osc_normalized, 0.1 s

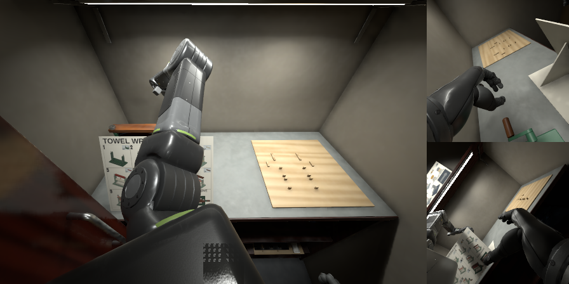R 197 -21 182, -28 96 6, 96 27 3, 96, tips 15 -12 123, 21 106 124, 4 106 125, -13 107 122, -28 104 102. L 186 651 194, -6 -26 -96, -88 47 -7, 18, tips 15 -30 125, 24 -64 125, 6 -64 125, -10 -41 65, -21 -39 59. Base. Head 63 41. Camera 26 77 588, 34 67 -66, 89 -45 0

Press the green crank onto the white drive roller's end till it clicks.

[0.002, 0.000, -0.001, 0.000, 0.000, 0.000, -1.00, 0.000, 0.000, 0.000, 0.000, 0.000, 0.000, 0.000, 0.000, 0.000, 0.000, 0.000, 0.000, 0.000, 0.000, 0.000, 0.007, 0.002, 0.000, 0.000, 0.000, 0.000, 0.63, 0.000, 0.000, 0.000, 0.000, 0.000, 0.000, 0.000, 0.000, 0.000, 0.000, 0.000, 0.000, 0.000, 0.000, 0.000, 0.000, 0.000, 0.000, 0.000, 0.000]
